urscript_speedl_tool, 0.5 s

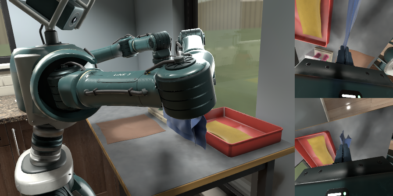R 136 236 664, 8 100 4, -91 9 -41, 2. L 60 237 831, 10 99 4, -91 10 -41, 2. Base. Camera 406, -2 27 96, 100 6 0

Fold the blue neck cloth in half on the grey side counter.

speedl(in_tool([0.001, -0.072, 0.045, 0.08, 0.00, 0.00]), a=5) # right
rq_move(255) # right
speedl(in_tool([0.001, -0.071, 0.046, 0.07, 0.00, 0.00]), a=5) # left
rq_move(255) # left
set_base([0.000, 0.000, 0.000])
